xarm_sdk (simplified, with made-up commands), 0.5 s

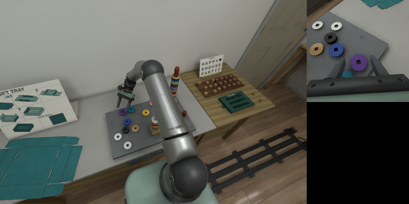R 572 155 74, -47 51 -72, 74 68 0, 64. Base. Head -19 52. Camera 3 125 818, 58 -20 -79, -33 -94 0
arm.set_servo_cartesian([572.1, 154.8, 73.6, -180.0, -44.0, 132.5])
arm.set_gripper_position(496)
base.move(0.0, 0.0, 0.0)
head.move(-19.2, 52.1)

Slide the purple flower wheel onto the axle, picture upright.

arm.set_servo_cartesian([567.4, 161.6, 42.2, -180.0, -44.0, 132.5])
base.move(0.0, -0.1, 0.0)
head.move(-19.4, 52.0)
